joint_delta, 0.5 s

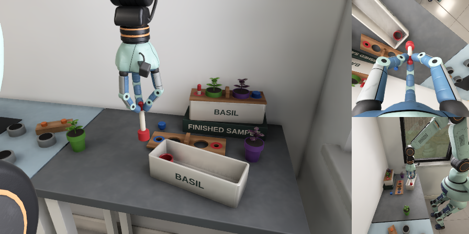R joints 0 11 113 1 48 -90, 413 3 999, 0 1 -100, 0 100 1, 7, tips 0 -12 146, 10 5 146, -10 5 146. Torso joints 267. Base. Camera -95 -202 1261, 86 20 -48, 23 -97 -1

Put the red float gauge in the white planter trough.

R567560485509456427493t500510495i487493492m513493492
